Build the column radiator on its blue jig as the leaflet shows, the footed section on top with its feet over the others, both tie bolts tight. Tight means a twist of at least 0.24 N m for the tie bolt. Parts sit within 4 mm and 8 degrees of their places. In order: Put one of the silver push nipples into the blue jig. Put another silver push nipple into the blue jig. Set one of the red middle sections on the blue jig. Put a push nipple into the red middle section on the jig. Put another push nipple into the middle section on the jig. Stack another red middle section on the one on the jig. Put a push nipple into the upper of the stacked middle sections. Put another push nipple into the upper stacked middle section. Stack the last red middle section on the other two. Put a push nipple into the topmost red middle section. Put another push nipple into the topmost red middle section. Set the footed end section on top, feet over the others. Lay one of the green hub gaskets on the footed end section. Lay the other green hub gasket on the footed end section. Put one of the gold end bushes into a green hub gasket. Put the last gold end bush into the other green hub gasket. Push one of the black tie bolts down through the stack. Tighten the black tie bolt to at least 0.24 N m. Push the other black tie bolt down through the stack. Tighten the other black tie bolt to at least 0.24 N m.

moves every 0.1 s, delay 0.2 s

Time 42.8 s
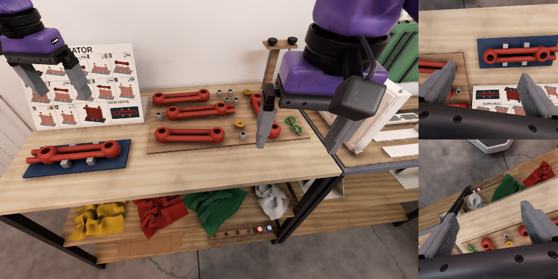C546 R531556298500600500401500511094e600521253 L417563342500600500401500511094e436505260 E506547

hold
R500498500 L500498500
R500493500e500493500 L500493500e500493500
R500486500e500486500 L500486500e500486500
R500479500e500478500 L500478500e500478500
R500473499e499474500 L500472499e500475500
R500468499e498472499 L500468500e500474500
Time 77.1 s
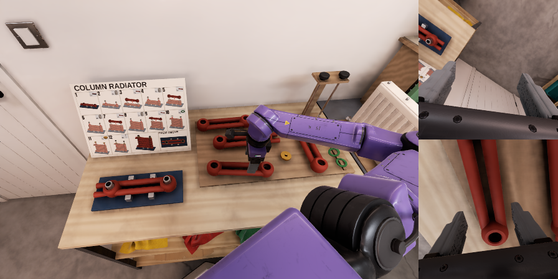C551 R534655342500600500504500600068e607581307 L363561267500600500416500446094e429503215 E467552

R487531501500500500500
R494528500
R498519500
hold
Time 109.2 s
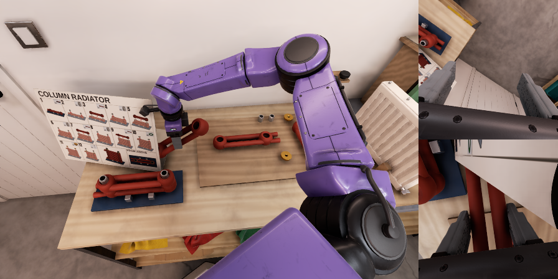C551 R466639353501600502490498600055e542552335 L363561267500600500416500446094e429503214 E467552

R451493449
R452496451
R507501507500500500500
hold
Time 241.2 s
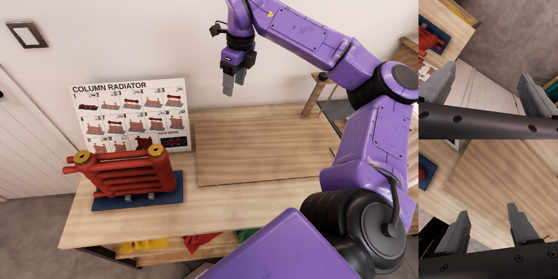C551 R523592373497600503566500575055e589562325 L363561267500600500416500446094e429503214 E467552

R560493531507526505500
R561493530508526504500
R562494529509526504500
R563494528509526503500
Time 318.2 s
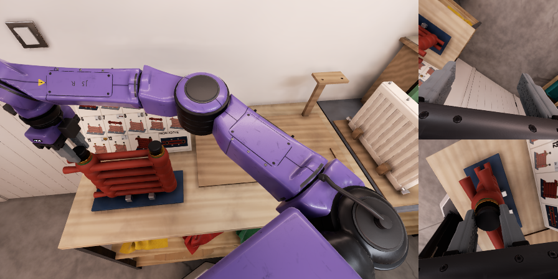C551 R412609322500600500532500595035e496560315 L364561267500600500416500446094e430503214 E467552

R502499498500570500500e500508502
R502499497500570500500
R501499497500570500500
R501499497500570500500
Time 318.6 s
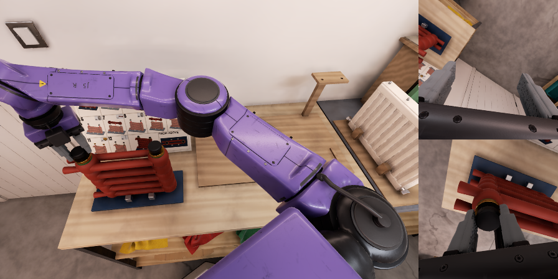C551 R412609322500600501592500539035e495562315 L364562267500600500416500446094e430503214 E467552

R501499497499570500500
R501499497500570501500
R500499497500570501500
R500499497500570501500
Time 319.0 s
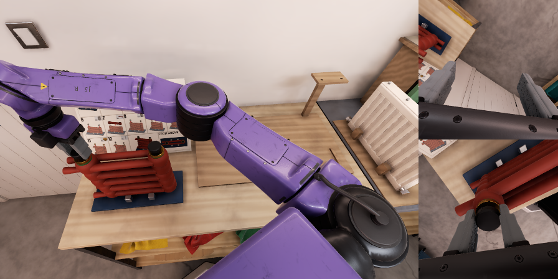C551 R412609322501600500591500458035e495564315 L364562267500600500416500446094e429503214 E467552

R500499497500570501500
R499499497500570501500
R499498498500570501500
R499498498500566501500
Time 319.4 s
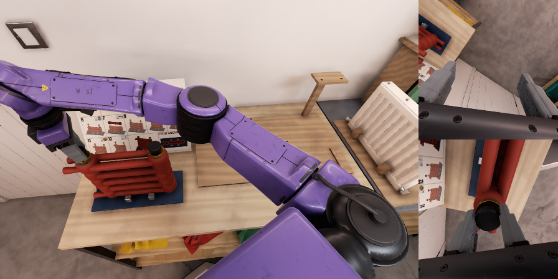C551 R412609322501600500529500404035e494567315 L363562267500600500416500446094e429503214 E467552

R499498498500547501500
hold
hold
R499498499500501501500
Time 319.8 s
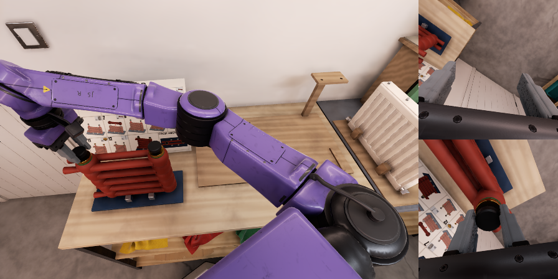C551 R412609322501600500469500405035e494569315 L363562267500600500416500446094e429503214 E467552

hold
hold
R499498499500495500514
R499498499500488500512
R499498499500468500500
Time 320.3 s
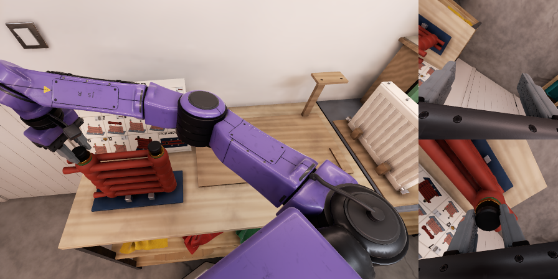C551 R412609322500600500467500406035e494569315 L363562267500600500416500446094e429503214 E467552

R500500499500449500500
R500500500500435500500
R500500500500431500500
R500500500500430500500
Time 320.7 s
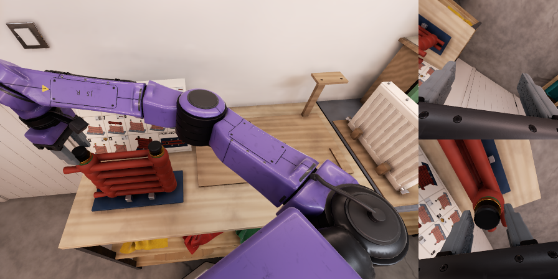C551 R412609322500600500507500400047e494567315 L364562267500600500416500446094e429503215 E467552

R500500500500430500500
R501500500500429500500
R501500500500429500500
R500499501500429500500
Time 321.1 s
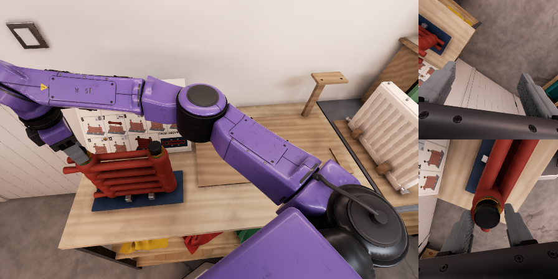C551 R412609321500600500579500439047e495564315 L363562267500600500416500446094e429503215 E467552

R500500500500430500500
R500499500500430500500
R500500500500430500500
R500500500500430500500e501498500
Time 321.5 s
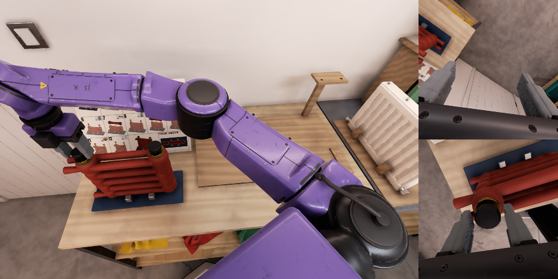C551 R412609322500600500598500519047e495562315 L363562267500600500416500446094e429503214 E467552

R500500500500430500500
R500499500500430500500
R500499500500429500500
R500500500500429500500
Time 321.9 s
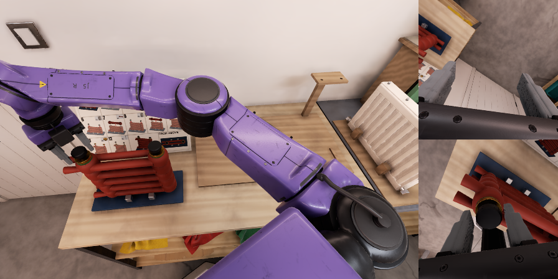C551 R412609321500600500552500586047e495560315 L363562267500600500416500446094e429503215 E467552

R500500500500429500500
R501500500500430500500
R501499500500430500500
R501500500500430500500
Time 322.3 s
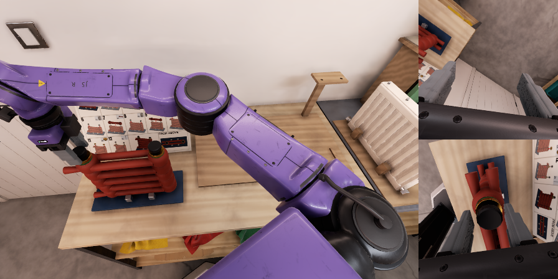C551 R412609322500600500470500595047e495559315 L363562267500600500416500446094e429503215 E467552

R500500500500430500500
R500500500500430500500
R500499500500429500500
R500499500500429500500
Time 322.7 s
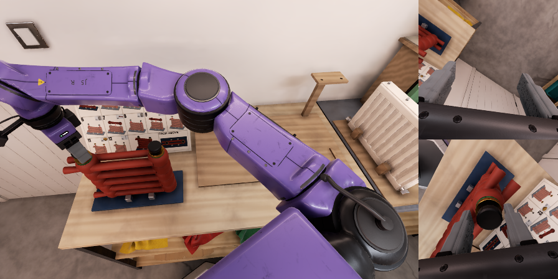C551 R412609321500600500409500541047e496557315 L363562267500600500416500446094e429503214 E467552

R500500500500434499479
R500500500500458499500
R500500500500487500500
R500500500500523500500
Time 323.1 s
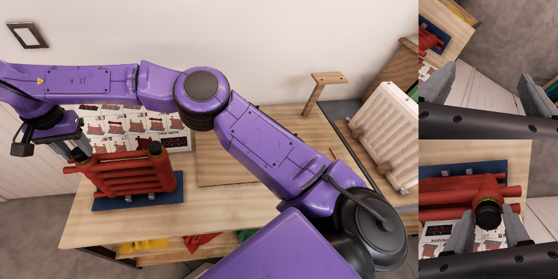C551 R412609322500600500408500462035e495556314 L363561267500600500416500446094e429503215 E467552

R500500500500549500500
R500500500500565500500
R500500500500570500500
R500500500500571500500
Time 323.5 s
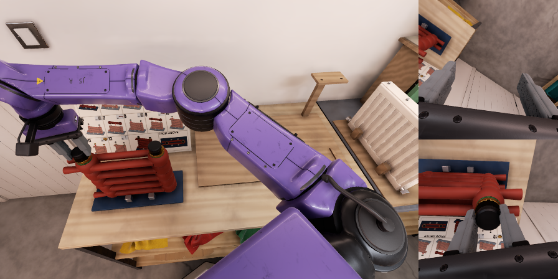C551 R412609322500600500401500488035e495556314 L363562267500600500416500446094e429503214 E467552

R501500500500571500500e500507502
R501500500500570500500
R501500500500570500500
R502500499500570500500
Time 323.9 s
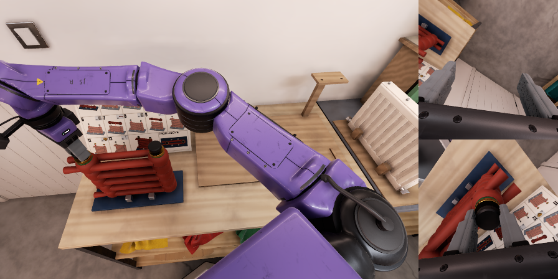C551 R412608322500600500425500566035e496558314 L364561267500600500416500446094e429503214 E467552

R502500499500571500500
R502500499500571500500
R502500499500571500500
R502500498500570500500
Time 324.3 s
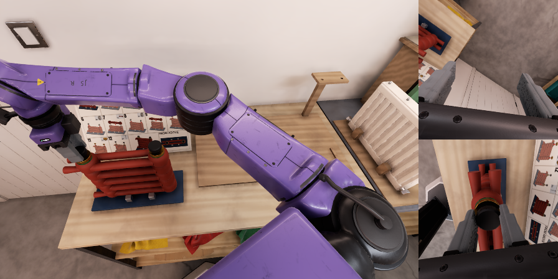C551 R412608322500600500500500600035e496559315 L364561267500600500416500446094e430503214 E467552

R502500498500570500500
R502500498500570500500
R502500497500571500500
R501499497500571500500
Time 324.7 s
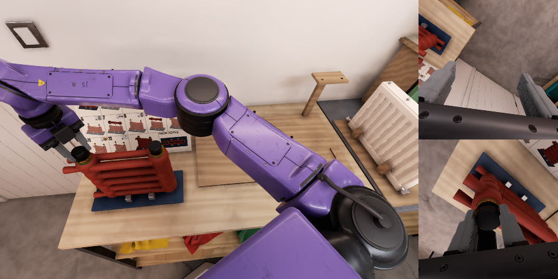C551 R412608322500600500574500567035e495561315 L364561267500600500416500446094e429503214 E467552

R501499497500570501500
R501499497499570501500e498509502
R501499497499570501500
R500499497499571501500
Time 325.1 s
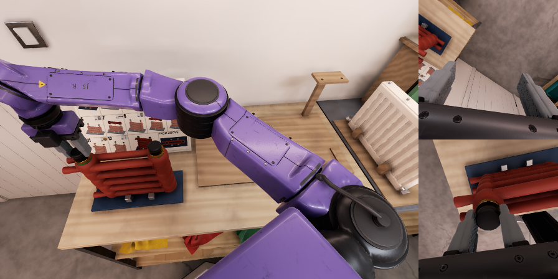C551 R412608322500600501599500489035e495562315 L364561267500600500416500446094e429503214 E467552

R500499497500570501500
R500499497500570500500
R499499497500570500500
R499499498500571501500
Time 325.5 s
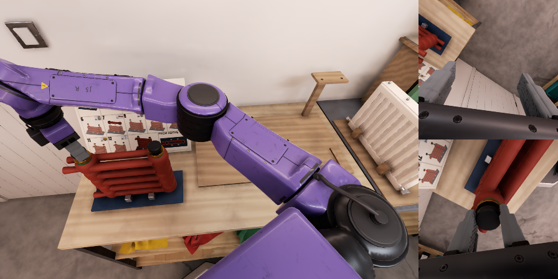C551 R412608322500600500558500418035e495565315 L363561267500600500416500446094e429503214 E467552

R499499498500567501500
R499499498500547501500
R499499499500524500500
hold
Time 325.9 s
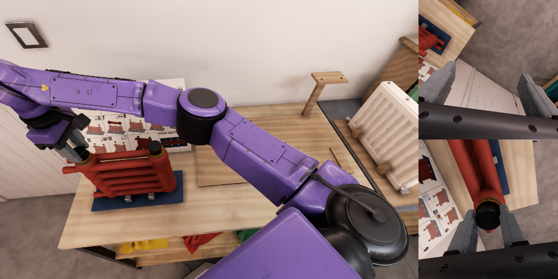C551 R412609322500600500479500402035e494568315 L363561267500600500416500446094e429503214 E467552

R499499499
hold
R499499499500499500514
R499499499500495500512
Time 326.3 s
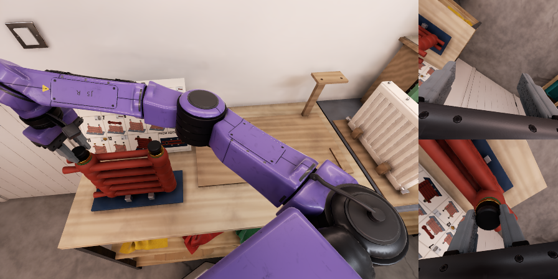C551 R412609322501600500467500406035e494568315 L363561267500600500416500446094e429503214 E467552

R499499499500488500500
R500500499500468500500
R501500500500448500500
R501500500500433500500
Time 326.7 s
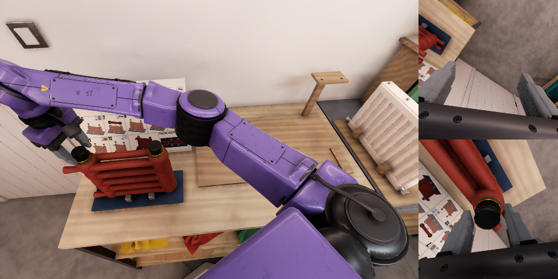C551 R412608322501600500475500403047e494567315 L364561267500600500416500446094e429503215 E467552

R501500500500428500500
R500499500500427500500
R500500500500427500500
R500500501500427500500
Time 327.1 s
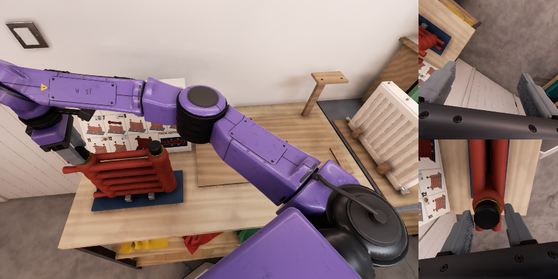C551 R412608321500600500550500413047e495565316 L363561267500600500416500446094e429503214 E467552

R500500501500427500500
R500499500500426500500
R500499500500426500500
R500499500500427500500
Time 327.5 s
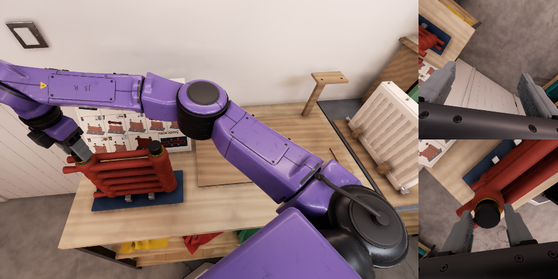C551 R412609322500600500598500483047e495562315 L363561267500600500416500446094e429503214 E467552

R500500500500427500500
R500500500500427500500
R500500500500427500500
R501500500500427500500
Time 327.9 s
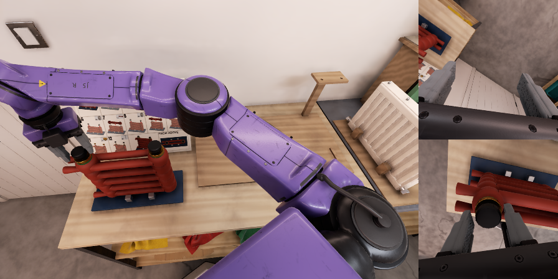C551 R412608322500600500576500565047e495560315 L363561267500600500416500446094e429503215 E467552

R500500500500427500500
R500499500500427500500
R500500500500427500500
R500500500500427500500
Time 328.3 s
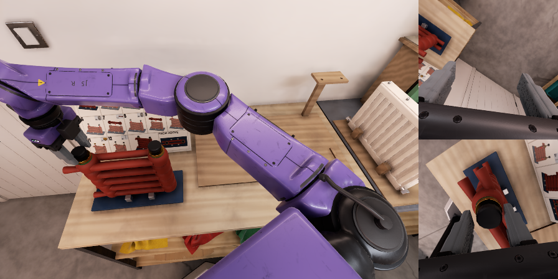C551 R412608322500600500499500600047e495558315 L363561267500600500416500446094e429503214 E467552

R501500500500426500500
R501499500500426500500
R500499500500427500500
R500500500500427500500
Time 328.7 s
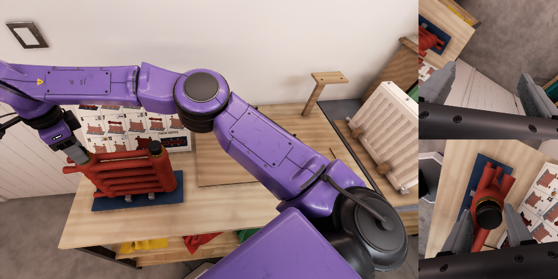C551 R412608322500600500422500563047e496557314 L363561267500600500416500446094e429503214 E467552

R500500500500432500479
R500500500500455500500
R500500500500486500500
R500500500500524500500e499506502
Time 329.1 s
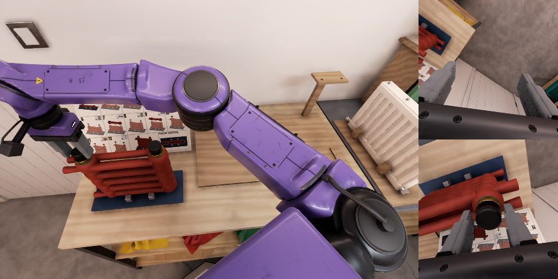C551 R412608322500600500401500484035e496555314 L363561267500600500416500446094e429503215 E467552

R500500500500551500500
R500500500500568500500
R500500500500573500500
R501500500500573500500
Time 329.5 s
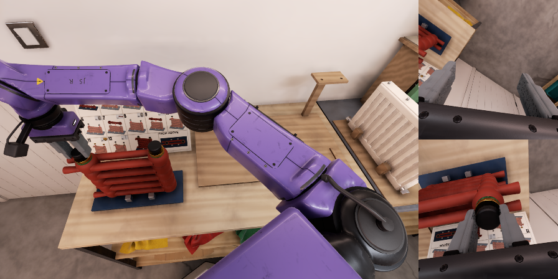C551 R412609321500600500401500511035e496557314 L364561267500600500416500446094e429503214 E467552

R501500500500573500500
R501500500500573500500
R502500499500574500500
R502500499500574500500
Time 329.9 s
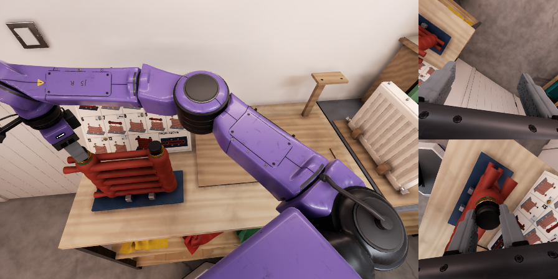C551 R412609322500600500445500583035e496559315 L364562267500600500416500446094e430503214 E467552

R502500499500573500500
R502499498500573501500
R502499498500573501500
R502499498500573500500
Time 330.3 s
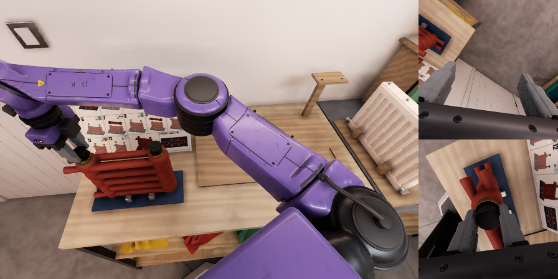C551 R412609322500600500529500596035e495560315 L364562267500600500416500446094e430503214 E467552

R502499497499573500500
R502499497499573500500
R501499497499574500500
R501499497499574501500
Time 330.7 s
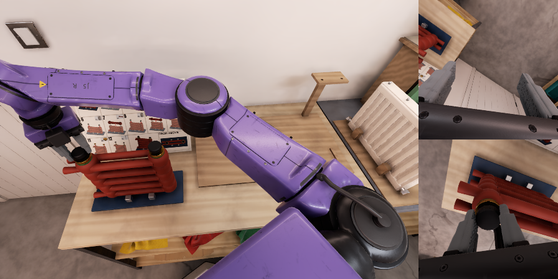C551 R412609322500600501592500539035e495562315 L364562267500600500416500446094e429503214 E467552

R501499497499573501500
R500499497500573501500
R500499497499573500500
R500499497500574500500
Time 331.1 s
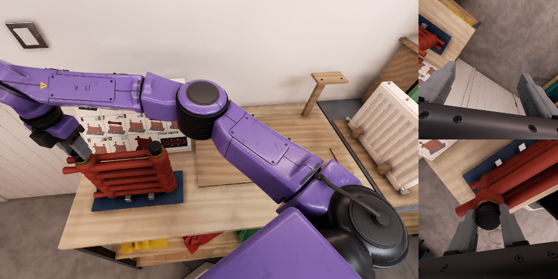C551 R412609322500600501589500454035e495564315 L363561267500600500416500446094e429503214 E467552

R501499500500483500500
R501500500
hold
hold
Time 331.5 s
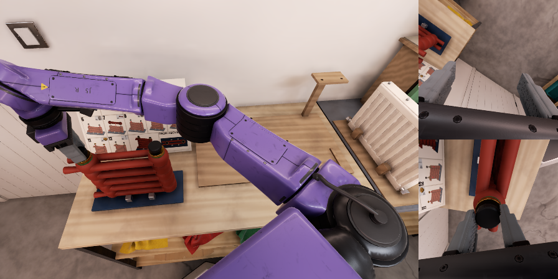C551 R412609322500600500556500417035e495564315 L364562267500600500416500446094e430503214 E467552

hold
R501500500501507500500
R501500500501516500500
R501500500500523500500
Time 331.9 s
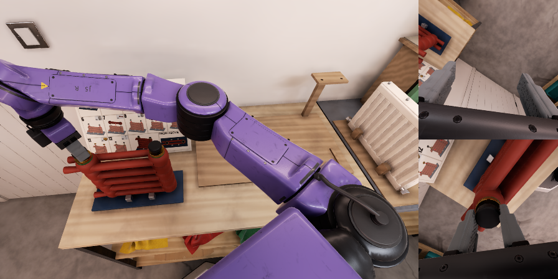C551 R412609322500600500579500439035e495564316 L364562267500600500416500446094e429503214 E467552

R501500500500524500500
R501500500500517500500
R501500500500510500500
hold
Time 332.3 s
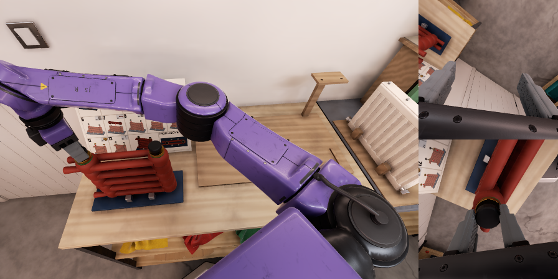C551 R412609322500600501562500422035e495564315 L364562267500600500416500446094e429503214 E467552

hold
hold
R501500500500507500500
R501500500500513500500
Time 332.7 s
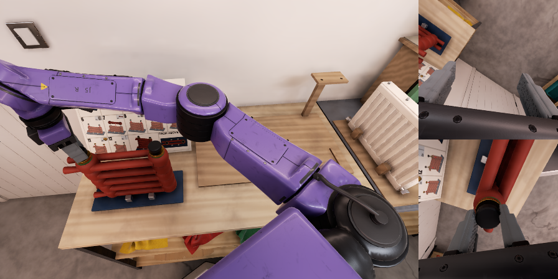C551 R412609322500600501559500419035e495564315 L364562267500600500416500446094e429503214 E467552

R501500500500519500500
R501500500500519500500
R501500499500514500500
R501500499500508500500
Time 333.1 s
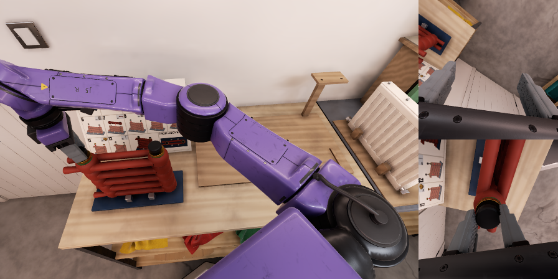C551 R412609322500600501544500410035e495565315 L364562267500600500416500446094e429503214 E467552

hold
hold
hold
R501500500500501500517
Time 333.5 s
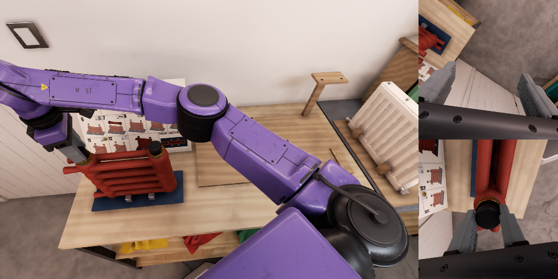C551 R412609322500600501539501408035e495565315 L364562267500600500416500446094e429503214 E467552

hold
hold
hold
hold
hold
